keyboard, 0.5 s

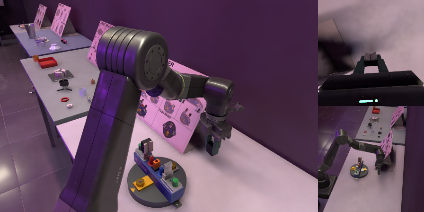R 186 549 633, 0 100 0, 44 0 -90, 32. Base. Camera 613, 0 51 86, 100 0 0

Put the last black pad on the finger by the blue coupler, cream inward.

> a18 r28 s43 q21 x10
